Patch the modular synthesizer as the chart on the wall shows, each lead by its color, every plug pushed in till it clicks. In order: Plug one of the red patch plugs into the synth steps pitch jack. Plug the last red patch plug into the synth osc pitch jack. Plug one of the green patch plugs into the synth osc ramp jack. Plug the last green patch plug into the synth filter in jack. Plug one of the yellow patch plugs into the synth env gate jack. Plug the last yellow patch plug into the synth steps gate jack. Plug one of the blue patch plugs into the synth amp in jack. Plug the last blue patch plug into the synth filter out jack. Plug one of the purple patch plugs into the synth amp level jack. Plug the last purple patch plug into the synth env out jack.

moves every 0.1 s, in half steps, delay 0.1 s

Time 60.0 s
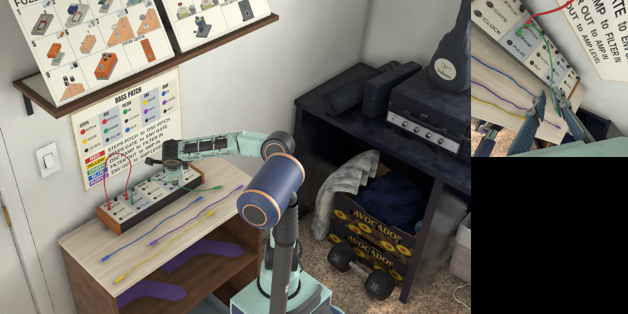C538 R448841656495584554474447581020e535762598

R550512545503492465500
R549516543502494463500
R548518544500496462500e478526551
R548522544498500463500e473532555
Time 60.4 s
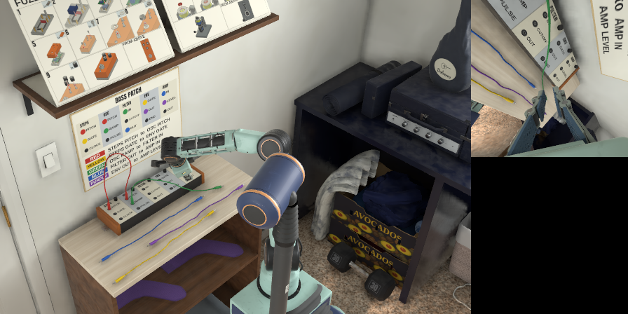C538 R458844664512582555458454578020e533765604

R545526543496506464500
R543530539495508462500
R537532536492510464500
R531534532491510467500
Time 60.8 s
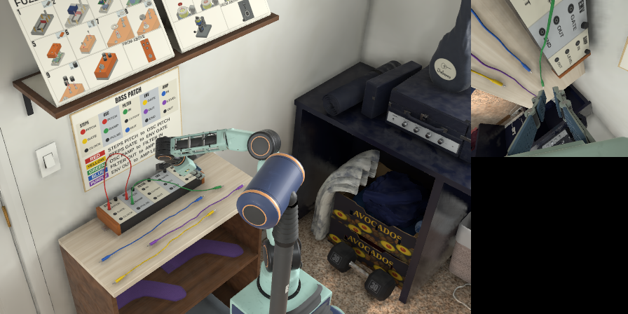C538 R469851674540577550451472583020e524775618

R527536529487512468500
R524540526485514469500
R520544524485514474500e441550526
R518548518488512479500e445536511
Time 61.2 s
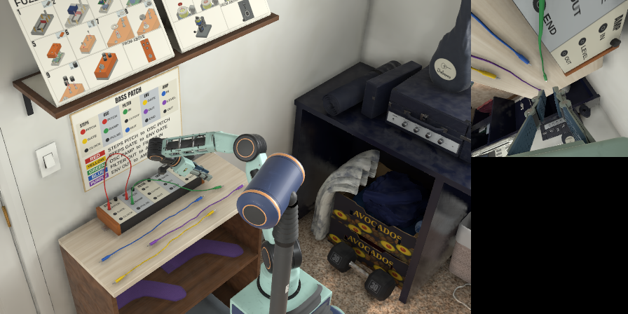C538 R474859680558572538454490588020e515784626

R515542513492506488500e466524507
R511536508
R506520504500500500500
hold
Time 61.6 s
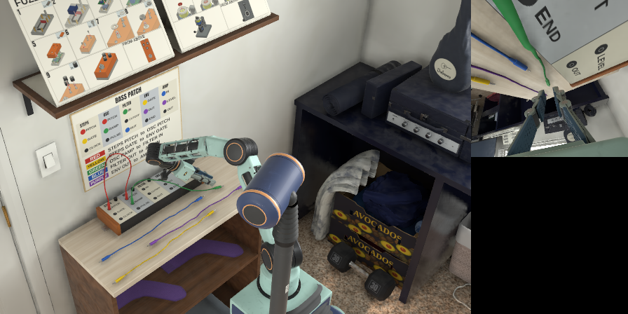C538 R477867682565569532458498591020e508790628

R500500500
hold
R500500500
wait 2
R517508507500504500497
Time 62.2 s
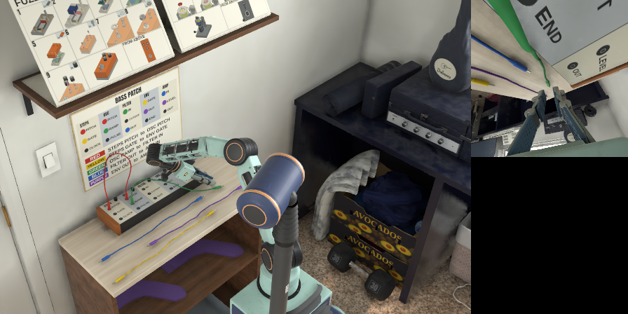C538 R477868682565569532458498591020e508790629

R531518514500506500500
R528528513500506500500
R516534506
R505534502
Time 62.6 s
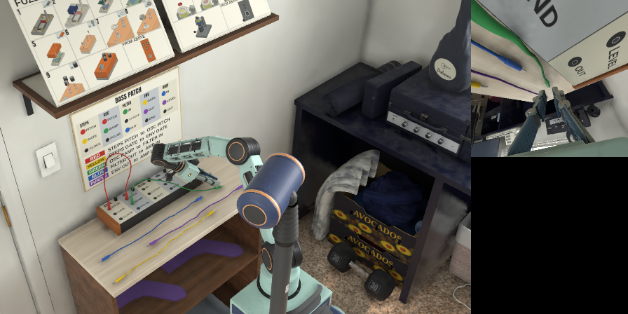C538 R481871684566569530461498592017e510791630

R503526501
R500512500
R500504500
R500504500500500500483
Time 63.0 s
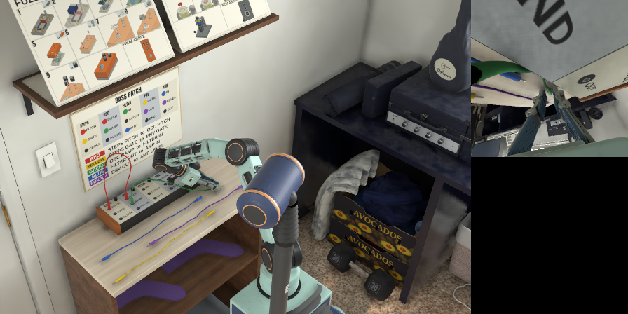C538 R482876684567569529461498592017e509792631

hold
hold
R499504503
hold
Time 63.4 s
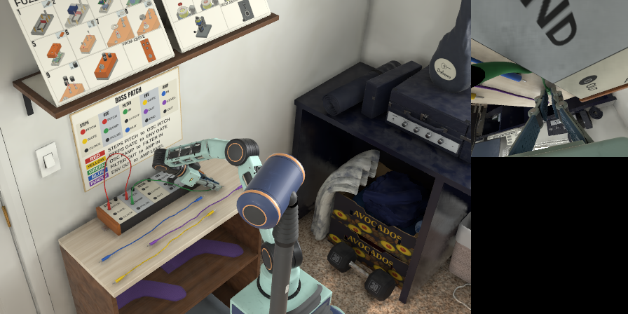C538 R482876684567568529461498592009e509793631

hold
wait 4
R492484502502500504500
R486468498505502506500
R484460494514508511500e511478486
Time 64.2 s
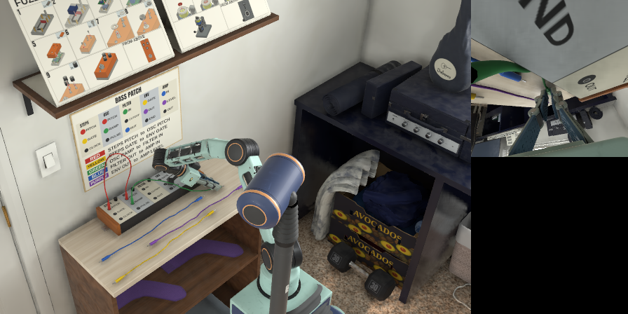C538 R482875684566569530461498592009e509792631

R482464495521512516500
R483468497524514522500
R482472495525514524500
R481472493523516525500
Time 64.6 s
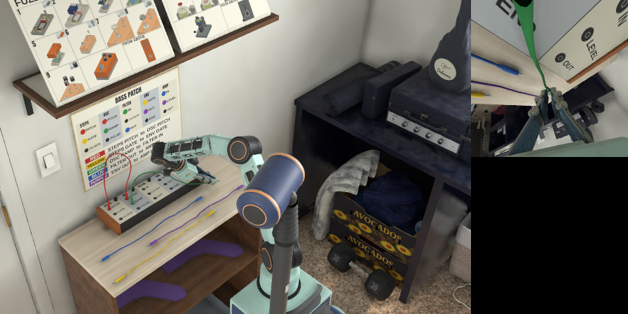C538 R478867684560572534470481593009e512786627

R479470492521516525500
R477470493521518525500
R474472492521518525500
R472474491519518526500
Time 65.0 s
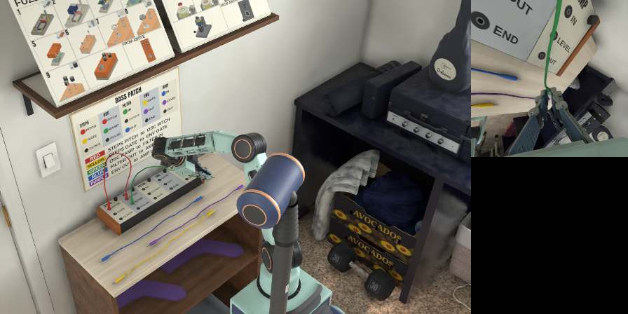C538 R473860682550577540490459591009e515779620

R469472491518518529500
R466470490518516529500e513482481
R464472490516516528500
R462474489515518531500
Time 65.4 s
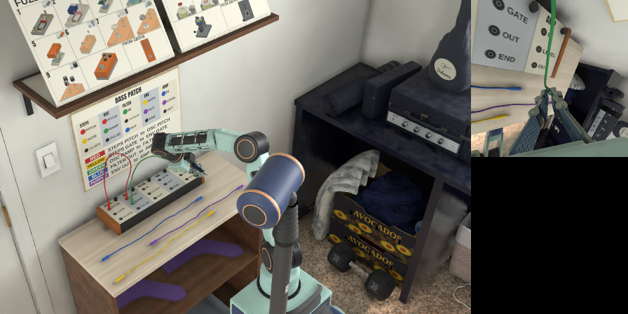C538 R466855680540580545509448585009e517775616

R459474489515518531500
R456474486515516531500
R451476486513516532500
R448478485511514532500
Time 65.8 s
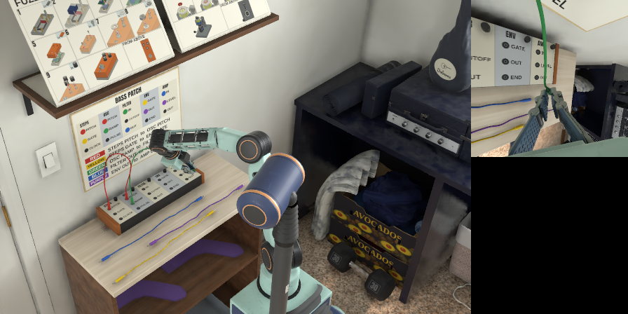C538 R456848677526583550535444575009e518771610

R448480483509512533500
R444482480510512535500
R440484480508510536500
R437490479507506537500
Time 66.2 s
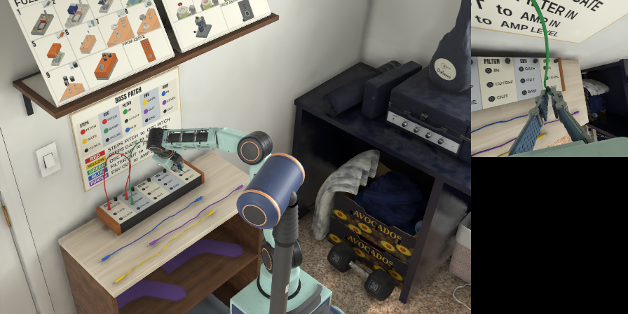C538 R444844673510583554556450566009e519769606

R439494478505502538500e515488484
R442498481503498539500e520488486
R446504484500496538500
R450508484498492538500
